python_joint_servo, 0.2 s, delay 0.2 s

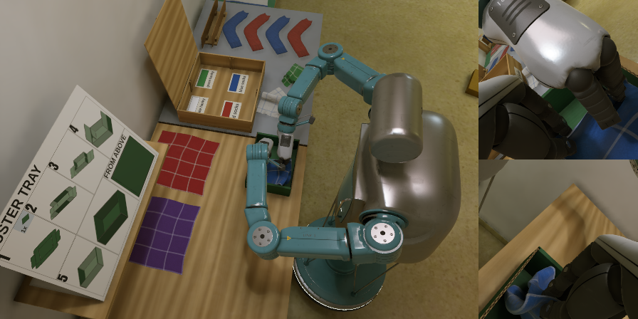R joints 82 51 -85 125 89 -54 -23, 372 -91 102, 0 1 -100, -3 100 1, 0, tips 14 34 125, 22 47 125, 2 49 125. L joints 83 14 -83 93 82 -56 -13, 443 -89 103, 0 -2 -100, -2 100 -2, 0, tips 16 -38 124, 21 -53 126, 5 -52 125. Torso joints 252. Base. Camera 358 618 1256, 13 -50 -85, -97 -25 0
right.servo_j([1.428, 0.889, -1.475, 2.181, 1.559, -0.940, -0.398])
right.gripper.move(0.000)
right.move_thumb(0.014, 0.034, 0.125)
right.move_index(0.022, 0.047, 0.125)
right.move_middle(0.002, 0.049, 0.125)
left.servo_j([1.453, 0.243, -1.450, 1.627, 1.429, -0.984, -0.228])
left.gripper.move(0.000)
left.move_thumb(0.016, -0.038, 0.124)
left.move_index(0.021, -0.053, 0.126)
left.move_middle(0.005, -0.052, 0.125)
torso.move(0.252)
base.move(0.000, 0.000, 0.000)

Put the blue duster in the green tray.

right.servo_j([1.369, 0.939, -1.495, 2.161, 1.549, -0.904, -0.488])
right.move_thumb(0.019, 0.066, 0.111)
right.move_index(0.018, 0.028, 0.115)
right.move_middle(0.005, 0.039, 0.120)
left.servo_j([1.412, 0.183, -1.474, 1.553, 1.390, -0.948, -0.244])
left.move_thumb(0.018, -0.066, 0.112)
left.move_index(0.019, -0.032, 0.116)
left.move_middle(0.005, -0.042, 0.121)
